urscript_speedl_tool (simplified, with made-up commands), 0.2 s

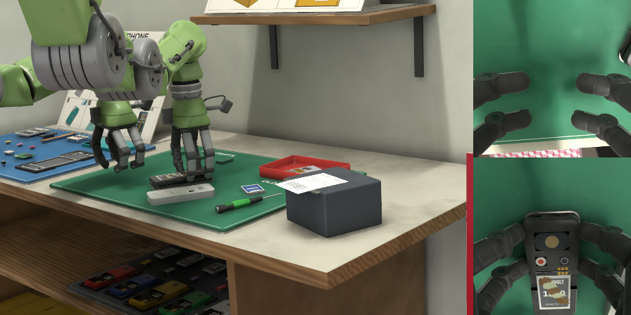R -113 396 1521, 1 100 -1, 36 -1 -93, 43, tips 18 -30 146, 18 30 146, -18 30 146, -18 -29 146. L -264 388 1543, 0 100 0, 62 0 -79, 35, tips 18 26 131, 18 -25 130, -18 -25 130, -18 25 131. Base. Camera 1245, -2 24 97, 100 7 0

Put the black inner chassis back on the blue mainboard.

right: speedl(in_tool([0.002, -0.001, 0.012, 0.00, 0.00, 0.00]), a=5)
right: rq_move(197)
right: set_thumb([0.000, 0.000, 0.000])
right: set_index([0.000, 0.000, 0.000])
right: set_middle([0.000, 0.000, 0.000])
right: set_ring([0.000, 0.000, 0.000])
left: speedl(in_tool([-0.001, 0.002, -0.001, 0.00, 0.00, 0.00]), a=5)
left: rq_move(184)
left: set_thumb([0.000, 0.000, 0.000])
left: set_index([0.000, 0.000, 0.000])
left: set_middle([0.000, 0.000, 0.000])
left: set_ring([0.000, 0.000, 0.000])
set_base([0.000, 0.000, 0.00])
